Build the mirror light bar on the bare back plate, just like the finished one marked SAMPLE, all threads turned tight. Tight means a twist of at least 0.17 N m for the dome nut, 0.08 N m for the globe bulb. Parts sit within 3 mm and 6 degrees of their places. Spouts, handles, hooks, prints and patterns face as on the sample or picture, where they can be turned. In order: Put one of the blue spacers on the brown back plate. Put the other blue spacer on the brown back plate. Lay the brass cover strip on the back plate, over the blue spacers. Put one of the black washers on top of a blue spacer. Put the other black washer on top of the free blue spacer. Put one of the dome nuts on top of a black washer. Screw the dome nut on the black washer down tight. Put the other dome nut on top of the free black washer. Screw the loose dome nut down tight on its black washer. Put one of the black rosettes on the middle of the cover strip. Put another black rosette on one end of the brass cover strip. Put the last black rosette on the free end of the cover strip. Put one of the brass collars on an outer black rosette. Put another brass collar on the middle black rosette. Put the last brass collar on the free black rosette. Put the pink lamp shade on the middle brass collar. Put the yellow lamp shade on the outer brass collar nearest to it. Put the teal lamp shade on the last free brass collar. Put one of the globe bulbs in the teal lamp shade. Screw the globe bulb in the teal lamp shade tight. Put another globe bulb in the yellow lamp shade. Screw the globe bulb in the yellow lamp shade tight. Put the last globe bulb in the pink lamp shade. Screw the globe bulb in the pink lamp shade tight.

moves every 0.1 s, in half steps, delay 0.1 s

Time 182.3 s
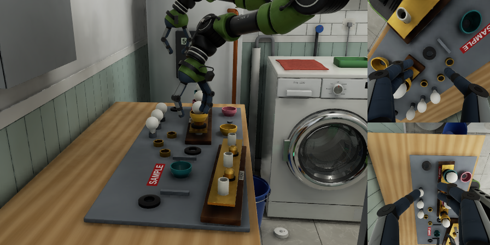C520 R494553613500600500600500496033t500475645i512525647m488524647e580500557 L506584508500600500415500447062t500540645i512461647m488461647e573501453

R494494528
hold
hold
hold
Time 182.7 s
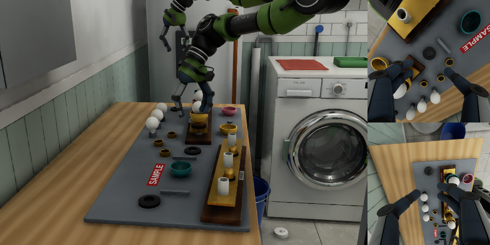C520 R492553618500600500600500490033t500475645i512525647m488524647e577498561 L506584508500600500415500447062t500540645i512461647m488461647e573501452

hold
L500498498
R502498496
R502498494 L500498496
R502496494
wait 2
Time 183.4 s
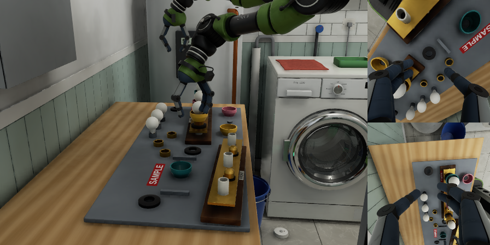C520 R492553618500600501600500490033t500475645i512525647m488524647e577498561 L506583507500600500415500447062t500540645i512461647m488461647e573501452

hold
R502500498
R502508498e498508502 L500508498e496508504
R502522498e498524502 L500522498e496522504
R502540498e498538502 L502542496e496538504
